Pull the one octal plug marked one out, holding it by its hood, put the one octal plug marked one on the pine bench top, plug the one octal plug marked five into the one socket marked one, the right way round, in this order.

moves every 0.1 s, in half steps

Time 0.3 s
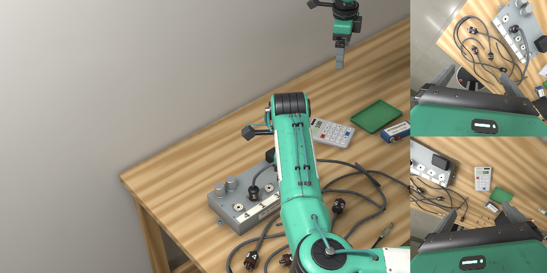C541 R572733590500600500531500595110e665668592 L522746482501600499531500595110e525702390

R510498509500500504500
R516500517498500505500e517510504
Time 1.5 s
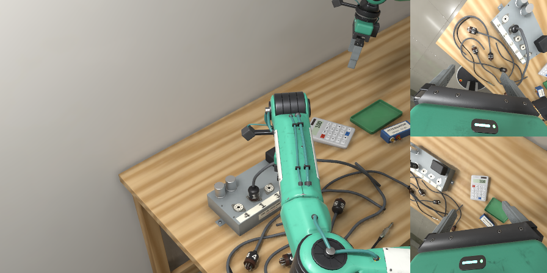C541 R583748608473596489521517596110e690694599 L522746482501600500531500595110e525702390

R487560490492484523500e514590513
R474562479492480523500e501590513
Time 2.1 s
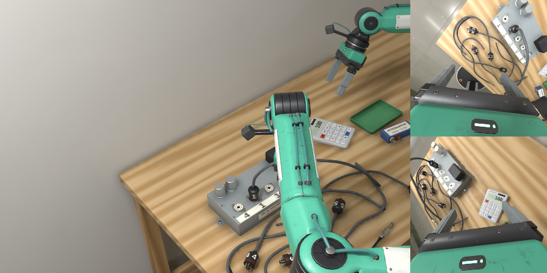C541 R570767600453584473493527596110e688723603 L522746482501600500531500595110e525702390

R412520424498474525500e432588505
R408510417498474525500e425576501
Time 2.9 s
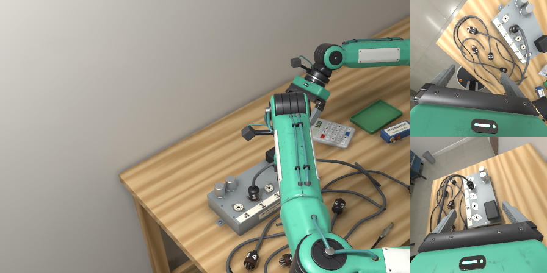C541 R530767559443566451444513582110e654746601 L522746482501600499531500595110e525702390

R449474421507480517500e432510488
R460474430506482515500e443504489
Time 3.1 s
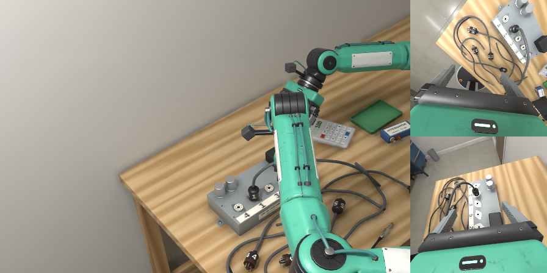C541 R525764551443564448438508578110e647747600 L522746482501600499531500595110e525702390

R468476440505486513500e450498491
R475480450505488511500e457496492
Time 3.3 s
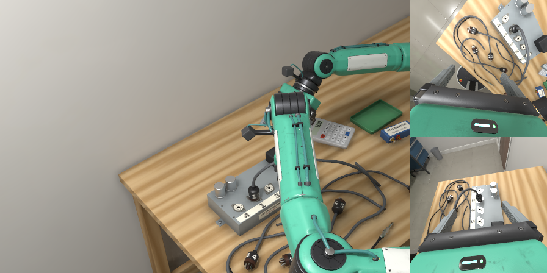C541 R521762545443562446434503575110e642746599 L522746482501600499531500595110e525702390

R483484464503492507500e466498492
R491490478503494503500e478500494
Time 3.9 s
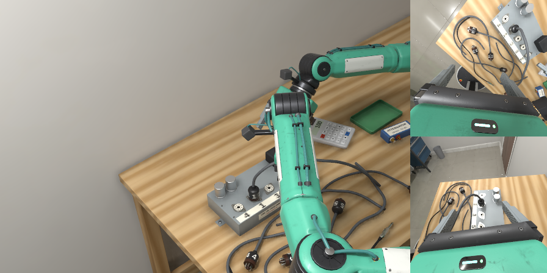C541 R519760541443562446431500572110e637746598 L522746482501600499531500595110e525702390

hold
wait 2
R502496495
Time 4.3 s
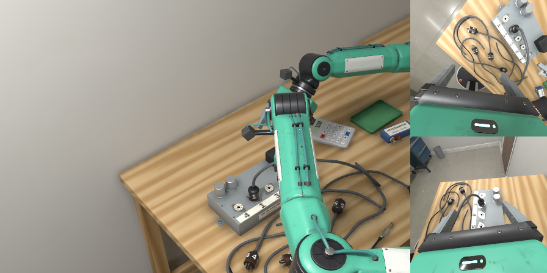C541 R519760541443562446431500572110e637746598 L522746482501600499531500595110e525702390

hold
hold
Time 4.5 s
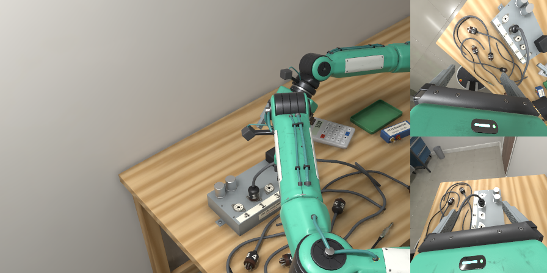C541 R519760541443562446431500572110e637746598 L522746482501600500531500595110e525702390

R501502497
R490520491
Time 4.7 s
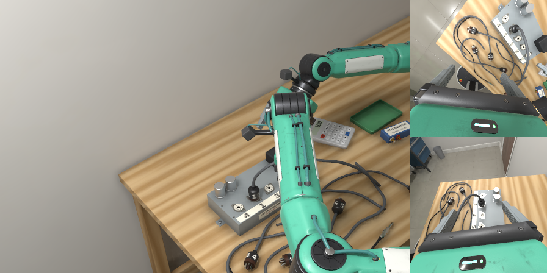C541 R519761541443561446431500572110e637746598 L522746482501600500531500595110e525702390

R479542485500500500460
R473566483500500500460
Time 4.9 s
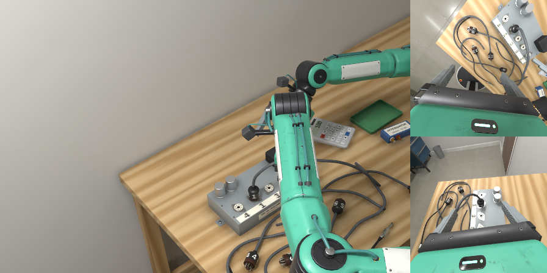C541 R516767539443561445431500572096e635748597 L522746482501600500531500595110e525702390

R473582481500500500460
R474588474500500500477
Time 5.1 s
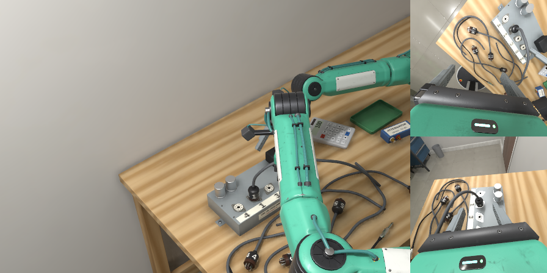C541 R513777537443562445431500572062e633752595 L522746482501600499531500595110e525702390

R473582466e469536474
R473564462
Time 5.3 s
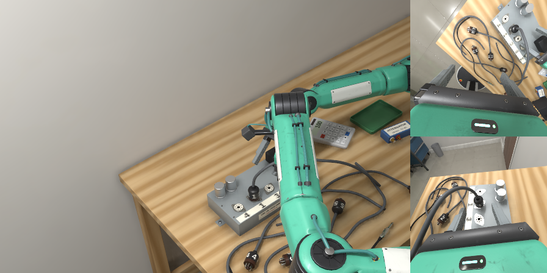C541 R509786533443561445431500572062e630756592 L522746482501600499531500595110e525702390

R478544464
R490520476
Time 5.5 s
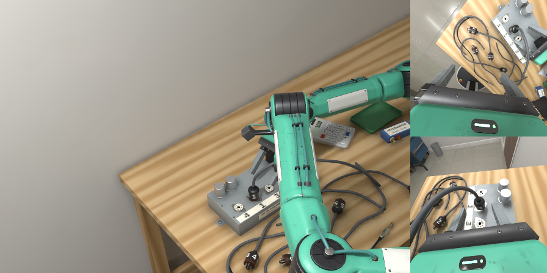C541 R507790530443562445431500572062e627759589 L522746482501600500531500595110e525702390

R499504492
hold
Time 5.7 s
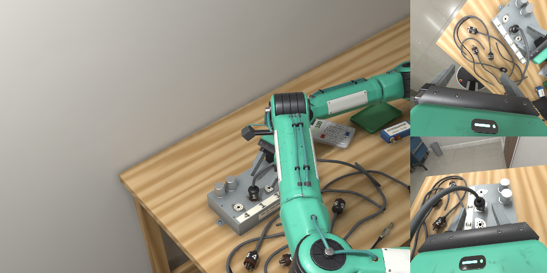C541 R507790530443562445431500572062e627760589 L522746482501600500531500595110e525702390

hold
R488512488
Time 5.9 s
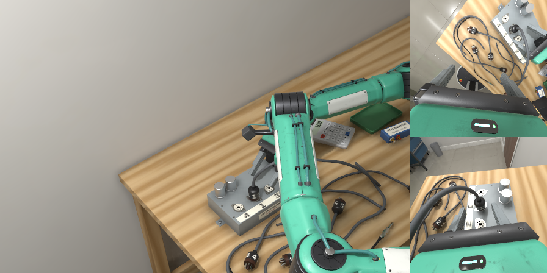C541 R507790530443562445431500572062e627760589 L522746482501600500531500595110e525702390

R477526477
R474530474
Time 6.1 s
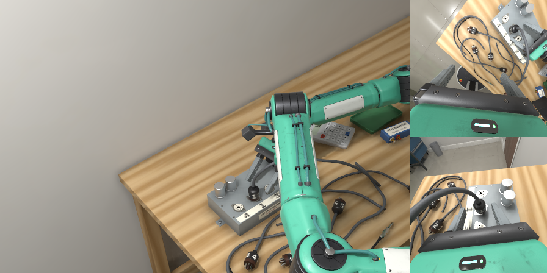C541 R504794527443562445431500572062e624761587 L522746482501600500531500595110e525702390

R476526480503502501500
R485518485
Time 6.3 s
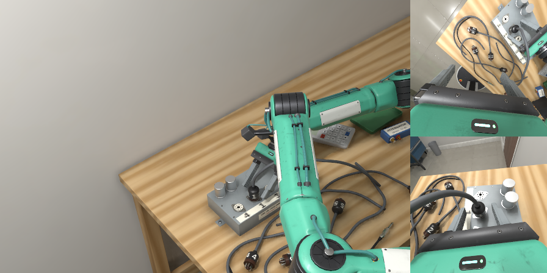C541 R501797525443562446431500573062e621763584 L522746482501600500531500595110e525702390

R491510489
R496504495
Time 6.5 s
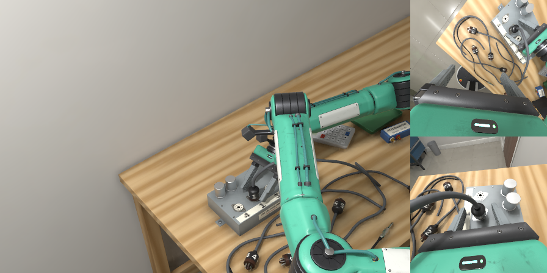C541 R500798524443562446431499573062e620764583 L522746482501600500531500595110e525702390

hold
hold
R503498497500500500460
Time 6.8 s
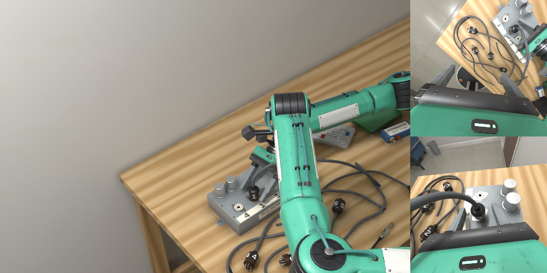C541 R500798524443562446431499573062e620764583 L522746482501600500531500595110e525702390

R501498497500500500460
R501498497500500500460
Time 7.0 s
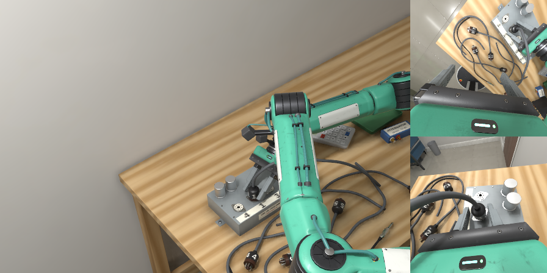C541 R500798524443562446431500573032e620764583 L522746482501600500531500595110e525702390

R501496497500500500468
hold
hold
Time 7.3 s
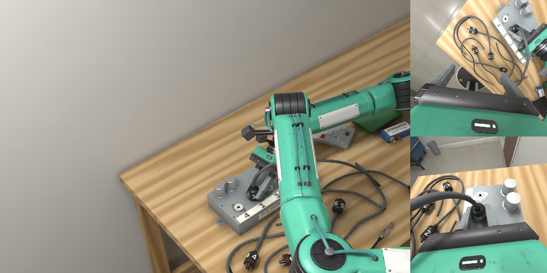C541 R500798524443562446431500573031e620764583 L522746482501600499531500595110e525702390

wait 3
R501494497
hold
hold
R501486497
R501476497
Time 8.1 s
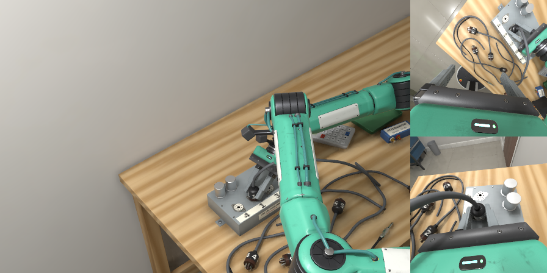C541 R500798524443562446431500573031e620764583 L522746482501600499531500595110e525702390

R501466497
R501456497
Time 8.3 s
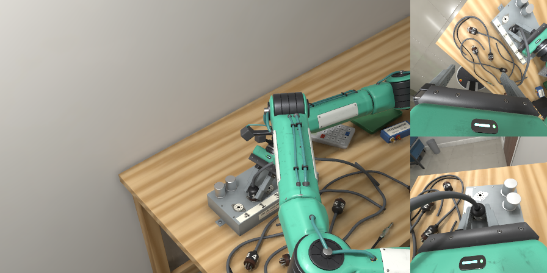C541 R500798524444564447431501573031e620763583 L521746482501600499531500595110e525702390

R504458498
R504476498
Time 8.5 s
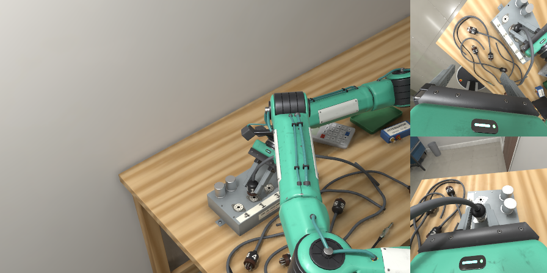C541 R500792524443562446431499573033e620761584 L522746482501600500531500595110e525702390

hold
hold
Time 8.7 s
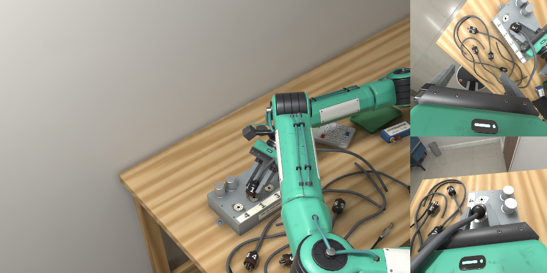C541 R500792524443562446431499573035e620762584 L522746482501600500531500595110e525702390

hold
hold
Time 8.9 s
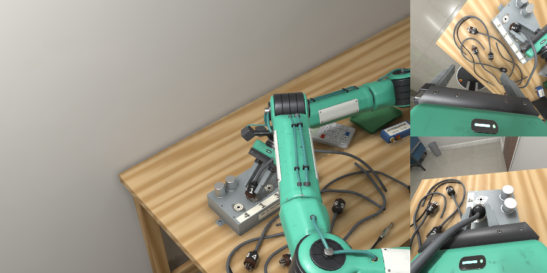C541 R500793524443562446431500573031e620762584 L521746482501600499531500595110e525702390

hold
R504500498
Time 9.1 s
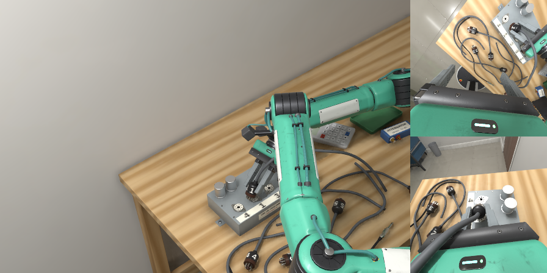C541 R500793524443562446431500573031e620762584 L522746482501600500531500595110e525702390

hold
hold
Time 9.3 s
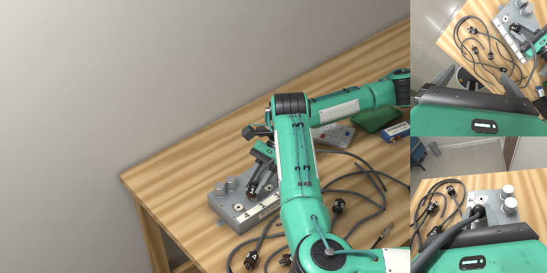C541 R500793524443562446431500573031e620762584 L522746482501600500531500595110e525702390

hold
R505486507510498502500
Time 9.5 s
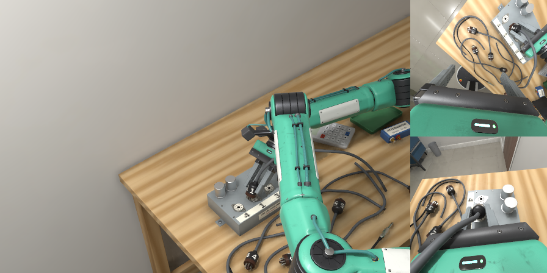C541 R500793524443562446431500573031e620762584 L522746482501600500531500595110e525702390

R506474519519496505500
R508468534528494505500
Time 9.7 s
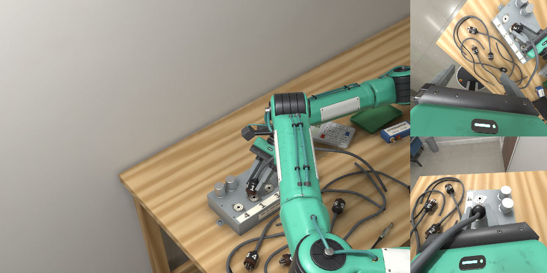C541 R501791526442564450430493571031e620760586 L522746482501600500531500595110e525702390

R511468541533492506500
R512472549535492507500e504458520
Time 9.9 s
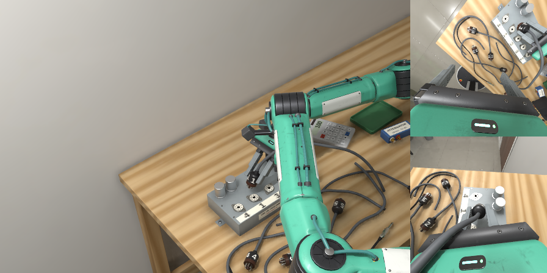C541 R502787531442569456429483568031e621756588 L522746482501600500531500595110e525702390

R513478551535492505500
R512482554535490505500
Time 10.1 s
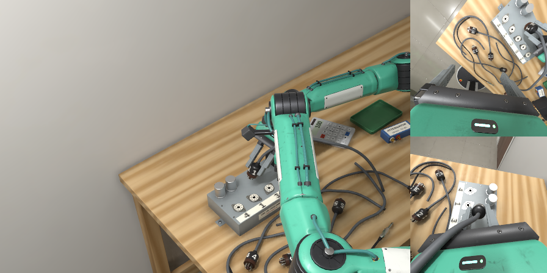C541 R503785536442572462428475564031e622751590 L522746482501600500531500595110e525702390

R513484555536490504500
R513486555536490502500
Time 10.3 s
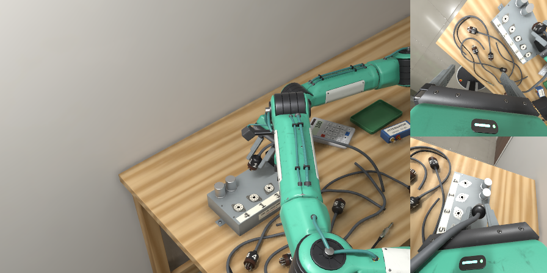C541 R504784544442576472425463555031e623748592 L522746482501600499531500595110e525702390

R513490555536490502500
R513492557536490502500
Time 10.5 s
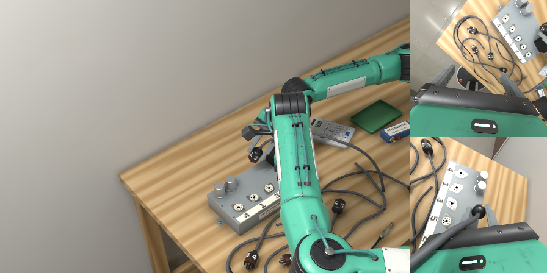C541 R505783550442579480424455547031e624745593 L522746482501600499531500595110e525702390

R513494557535490500500
R513496555535490500500
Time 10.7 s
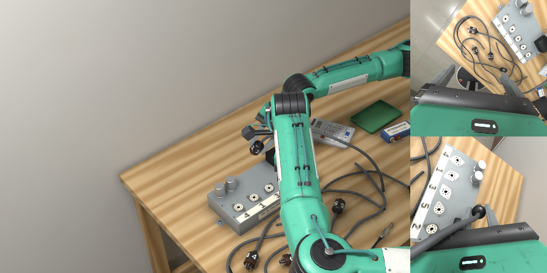C541 R507782556442581488422450537031e626743595 L522746482501600499531500595110e525702390

R513498555537490500500
R513500555536488498500
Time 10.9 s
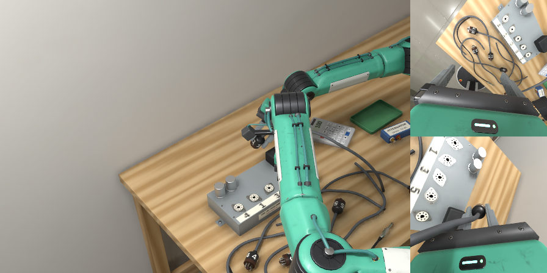C541 R508782563442582497421445527031e627741596 L522746482501600499531500595110e525702390

R513500555536488498500
R513502557536490498500
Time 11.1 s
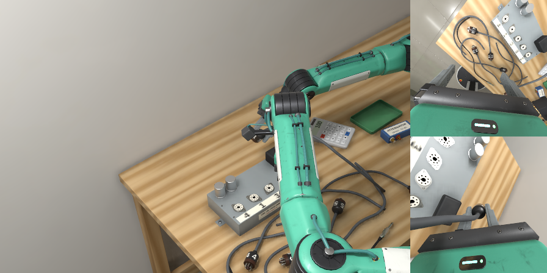C541 R509783569443582506419443515031e628740597 L522746482501600500531500595110e525702390

R513504555535490496500e505482507
R514508555534490494500
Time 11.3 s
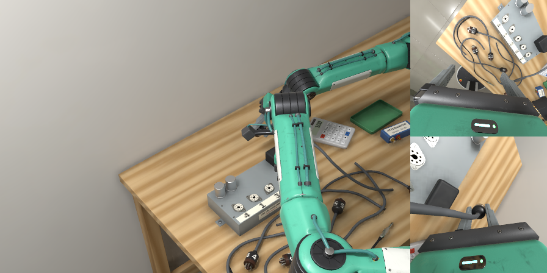C541 R510783576444581514418443505031e630738598 L522746482501600499531500595110e525702390

R513508555534490494500
R513510555534488494500
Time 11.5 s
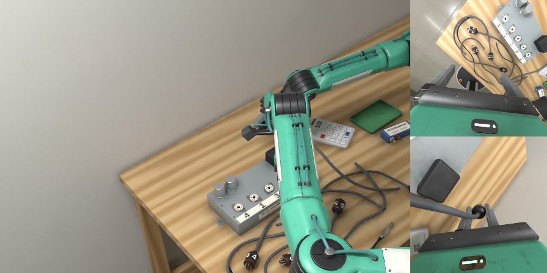C541 R512785582445580523417445494031e631737598 L522746482501600500531500595110e525702390

R512512554534488494500
R514516553534490492500
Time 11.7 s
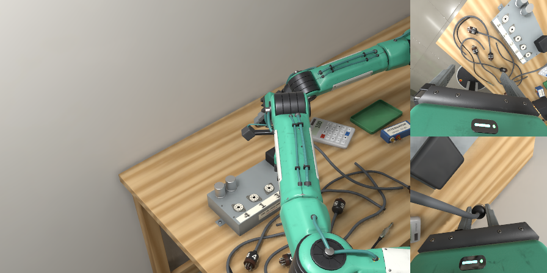C541 R513786589446578531416448483031e632737599 L522746482501600500531500595110e525702390

R513516551535492492500
R512520549535492492500
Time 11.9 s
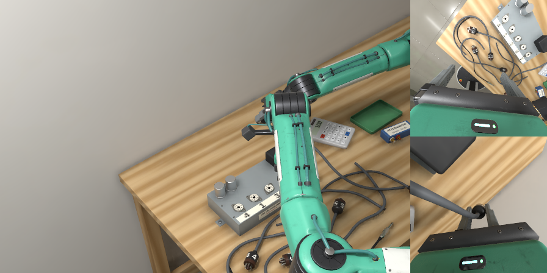C541 R514788593447576537415452476031e632737599 L522746482501600500531500595110e525702390

R512524549535490490500
R514526548534490488500
